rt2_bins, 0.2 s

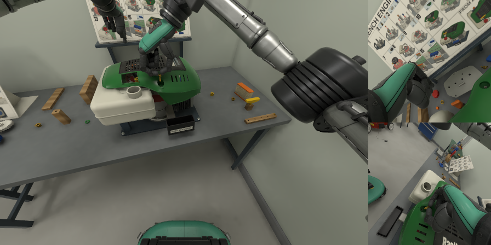R 548 79 256, 0 -4 -100, -24 97 -4, 0, tips 17 35 107, 19 54 108, 6 43 70, -10 41 62, -21 40 56. L 779 250 291, 18 12 -98, -96 -22 -20, 0, tips 21 -44 80, 17 -48 125, 6 -43 74, -10 -40 66, -22 -39 60. Base. Head 0 35. Camera 184 0 446, 66 0 -75, 0 -100 0

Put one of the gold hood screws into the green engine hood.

0 128 128 126 119 126 128 255 128 128 128 128 128 128 128 128 128 128 128 128 128 128 128 128 128 128 128 128 128 255 128 128 128 128 128 128 128 128 128 128 128 128 128 128 128 128 128 128 128 128
